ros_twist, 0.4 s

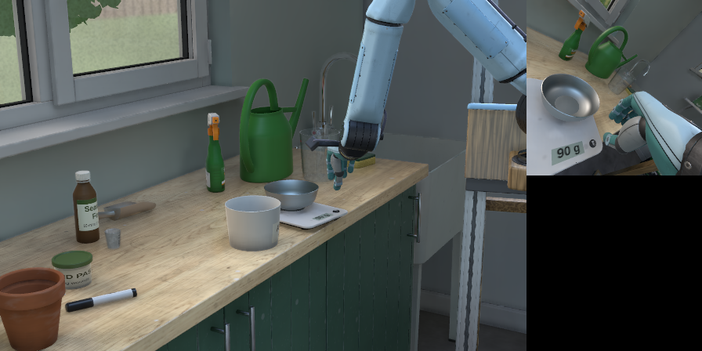R 101 -549 103, -32 -15 -93, -84 -41 36, 26, tips 15 26 124, 21 67 125, 4 68 125, -12 68 122, -28 69 109. Camera 1859 -144 594, -92 -31 -26, -32 95 -2

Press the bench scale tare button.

twist: {linear: {x: -0.003, y: 0.003, z: 0.000}, angular: {x: 0.00, y: -0.02, z: -0.01}}
gripper: {position: 0.026}
thumb: {thumb_x: 0.004, thumb_y: 0.003, thumb_z: 0.001}
index: {index_x: 0.001, index_y: 0.005, index_z: 0.001}
middle: {middle_x: 0.000, middle_y: 0.000, middle_z: 0.000}
ring: {ring_x: 0.000, ring_y: 0.000, ring_z: 0.000}
little: {little_x: 0.000, little_y: 0.000, little_z: 0.000}
